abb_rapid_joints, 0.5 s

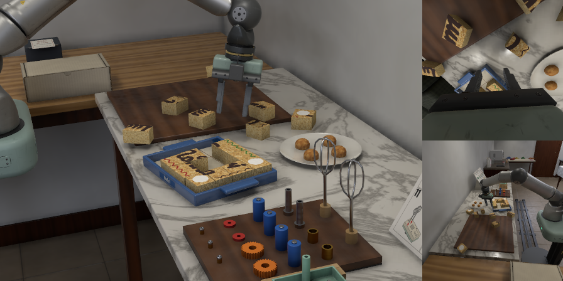R joints -20 57 -55 83 39 72 74, 589 -135 885, -18 -5 -98, 91 -40 -15, 49. Torso joints 487. Base. Camera 112 -1574 1441, 26 89 -38, 95 -30 -5
MoveAbsJ [-20.1,56.6,-54.7,82.7,38.6,71.9,74.3], vmax, fine, tool0;
g_MoveTo 48.8;
Set_torso [487.3];
Set_base [0.0,0.0,0.0];

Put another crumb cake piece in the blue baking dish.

MoveAbsJ [-18.7,56.5,-45.8,73.0,38.7,68.3,51.8], vmax, fine, tool0;
Set_base [0.0,-0.1,0.0];
